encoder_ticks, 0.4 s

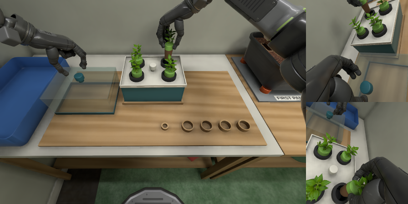R joints 110 21 -79 57 108 -74 -30, 644 -60 985, 0 -1 -100, 39 92 -1, 26, tips 15 25 124, 21 66 125, 4 66 125, -13 60 122, -28 63 110. L joints 83 57 -46 96 89 -84 -10, 545 275 953, 0 0 -100, -70 71 0, 44, tips 15 -17 124, 24 -76 125, 7 -76 125, -9 -40 66, -22 -39 59. Torso joints 169. Base. Head 0 41. Camera 169 1 1246, 61 0 -79, 0 -100 0
3297,2283,1146,2695,3276,1202,1705,26,15,25,124,21,66,125,4,66,125,-13,60,122,-28,63,110,2996,2693,1527,3143,3066,1096,1936,44,15,-17,124,24,-76,125,7,-76,125,-9,-40,66,-22,-39,59,169,0,0,2048,2047,2520

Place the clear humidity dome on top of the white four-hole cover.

3276,2295,1145,2716,3265,1220,1707,11,16,35,122,21,61,124,5,61,124,-13,60,122,-28,63,110,2963,2702,1525,3156,3057,1124,1930,38,15,-21,124,24,-72,125,7,-72,125,-9,-41,66,-21,-39,60,169,0,0,2048,2047,2519
